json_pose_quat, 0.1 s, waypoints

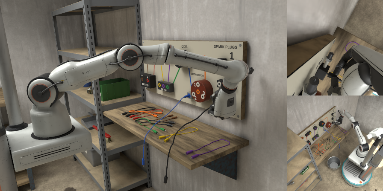R 780 -194 915, 21 92 -32, 4 -34 -94, 0, tips 24 51 154, 26 79 156, 9 64 89, -15 62 79, -32 60 72. Base. Camera -117 -1049 1315, 49 83 -26, 85 -52 -7
{"arm": {"position": [0.780, -0.194, 0.915], "rotation": [0.574, -0.812, 0.044, -0.097], "gripper": 0.000, "thumb": [0.024, 0.051, 0.154], "index": [0.026, 0.079, 0.156], "middle": [0.009, 0.064, 0.089], "ring": [-0.015, 0.062, 0.079], "little": [-0.032, 0.060, 0.072]}, "base": [0.000, 0.000, 0.000]}

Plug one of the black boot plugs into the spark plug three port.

{"arm": {"position": [0.779, -0.193, 0.916], "rotation": [0.574, -0.811, 0.047, -0.100], "thumb": [0.031, 0.075, 0.141], "index": [0.031, 0.057, 0.141], "ring": [-0.014, 0.061, 0.078], "little": [-0.031, 0.060, 0.071]}}
